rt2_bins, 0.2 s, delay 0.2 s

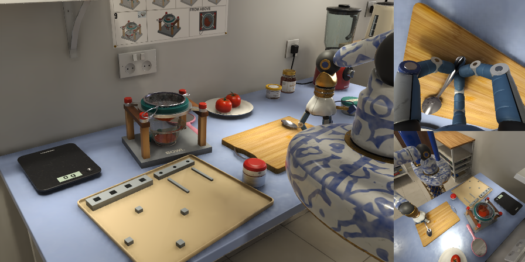R 376 -302 20, 0 0 -100, 6 100 0, 9, tips 0 -18 132, 5 5 132, -11 6 131. Base. Camera -169 693 526, 69 -60 -42, -65 -76 1

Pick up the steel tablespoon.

0 128 128 139 128 128 128 255 128 128 128 128 128 128 128 128 128 128 128 128
